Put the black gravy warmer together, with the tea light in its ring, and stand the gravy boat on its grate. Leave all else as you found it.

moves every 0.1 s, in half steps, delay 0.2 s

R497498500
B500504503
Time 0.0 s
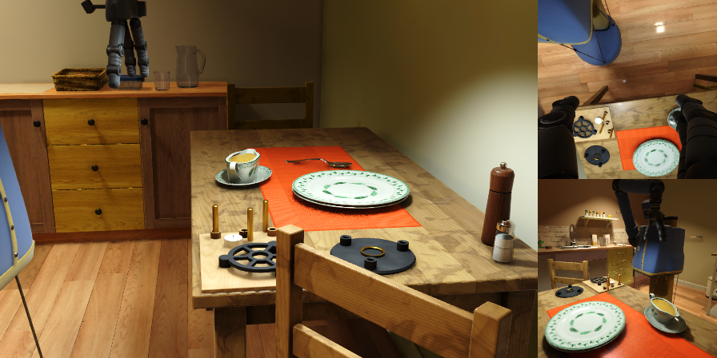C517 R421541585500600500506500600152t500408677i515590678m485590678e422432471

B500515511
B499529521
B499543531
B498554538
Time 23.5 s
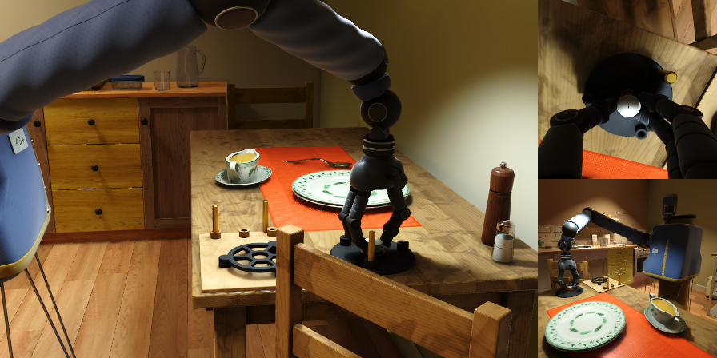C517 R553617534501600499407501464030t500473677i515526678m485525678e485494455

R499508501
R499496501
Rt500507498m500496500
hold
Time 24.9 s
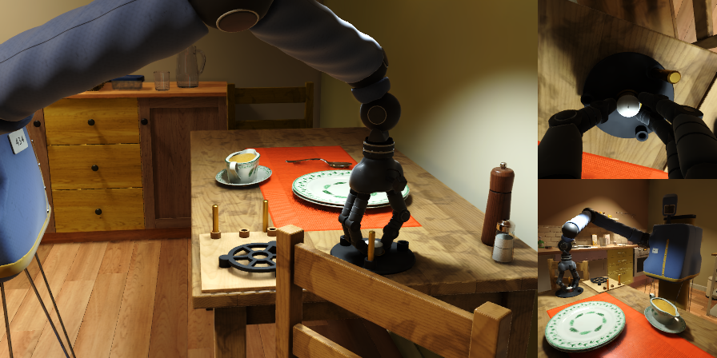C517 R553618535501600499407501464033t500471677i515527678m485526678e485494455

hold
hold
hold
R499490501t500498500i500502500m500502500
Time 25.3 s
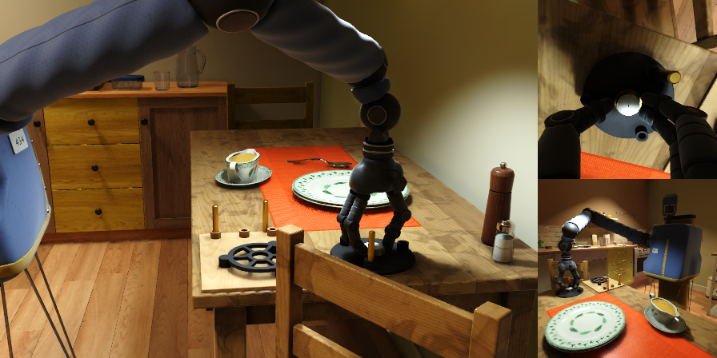C517 R553618535501600499407501464044t500466677i515532678m485532678e485494455

R499472501
R495452503i500502500m500502500
R490436505499500501500
R478436513t500508500i500493500m500493500
R455448527497500503500t500513500i500488500m500488500
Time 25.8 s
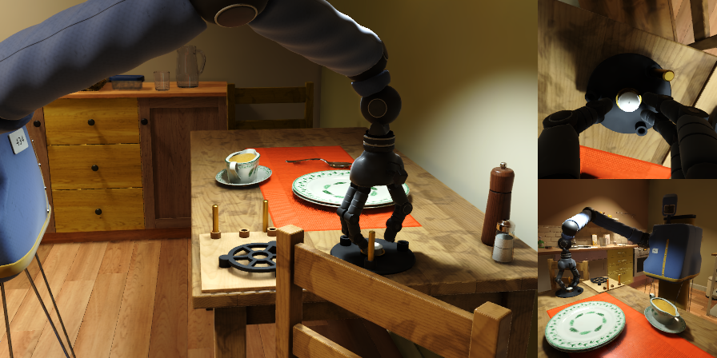C517 R553613535502600499407501464047t500464677i515534678m485534678e484492454

R429466541495500503500i500488500m500488500e492474515
R412472550t500503499i500497499m500497499e491472519
R404470556495500503500t500502500i500498500m500498500
R400472555496500504500t500502500i500498500m500499500
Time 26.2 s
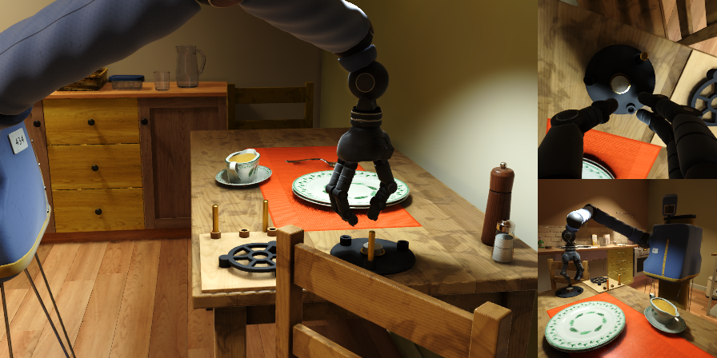C517 R542602540500600497407499464025t500476677i515523678m485524678e481484456

R401470556496500504500t500506498i500495499m500496499
R402472555t500501500i500499500m500499500e490468529
R402472555496500504500i500499500m500499500e480448544
R401472556e481452545
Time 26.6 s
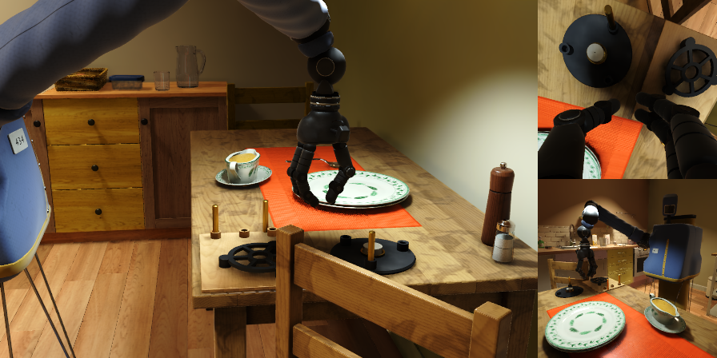C517 R522597551499600494407497464020t500479676i515521678m485522677e478478461

R409480553497500506500e492474536
R427496542
R449514530499500504500
R471526517
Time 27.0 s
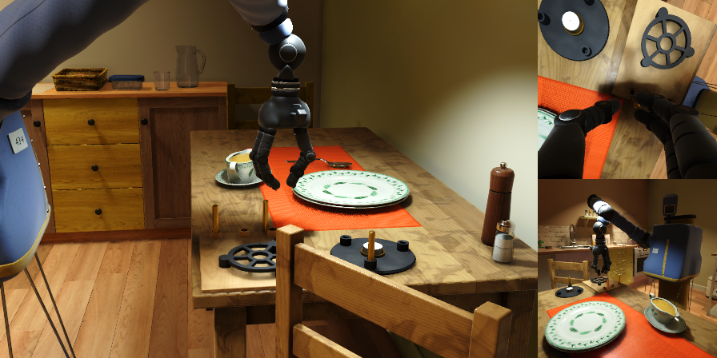C517 R502592562497600492407494464021t500478677i515521678m485522678e476470469

R486526509
R495516503
hold
hold
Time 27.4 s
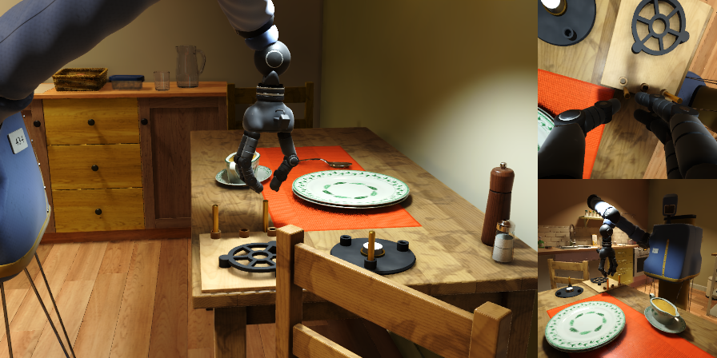C517 R497598565496600491407493464021t500478677i515521678m485522678e478473471

hold
hold
R499512501
R499524501
R499532501
